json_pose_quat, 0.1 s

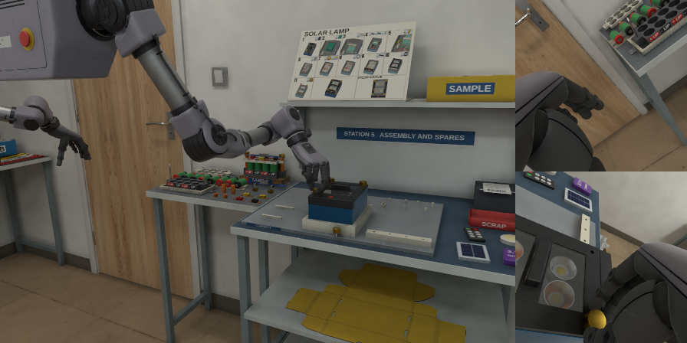R 422 -532 129, 1 0 -100, -36 -93 0, 15, tips 15 32 124, 22 63 126, 5 61 126, -12 42 56, -28 39 52. L 274 360 178, 0 0 -100, -100 0 0, 96, tips 15 12 123, 26 -105 124, 5 -106 125, -16 -106 122, -40 -102 103. Base. Camera -634 -919 451, 85 47 -23, 48 -88 -3
{"right": {"position": [0.422, -0.532, 0.129], "rotation": [0.001, -0.983, 0.185, -0.005], "gripper": 0.015, "thumb": [0.015, 0.032, 0.124], "index": [0.022, 0.063, 0.126], "middle": [0.005, 0.061, 0.126], "ring": [-0.012, 0.042, 0.056], "little": [-0.028, 0.039, 0.052]}, "left": {"position": [0.274, 0.360, 0.178], "rotation": [0.001, -0.707, 0.707, 0.000], "gripper": 0.096, "thumb": [0.015, 0.012, 0.123], "index": [0.026, -0.105, 0.124], "middle": [0.005, -0.106, 0.125], "ring": [-0.016, -0.106, 0.122], "little": [-0.040, -0.102, 0.103]}, "base": [0.000, 0.000, 0.000]}

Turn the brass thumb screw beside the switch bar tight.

{"right": {"position": [0.423, -0.531, 0.130], "rotation": [0.000, -0.961, 0.277, -0.002], "gripper": 0.016, "index": [0.022, 0.064, 0.125], "ring": [-0.011, 0.041, 0.056], "little": [-0.027, 0.039, 0.052]}, "left": {"position": [0.275, 0.360, 0.178], "rotation": [0.000, -0.707, 0.707, 0.000]}}
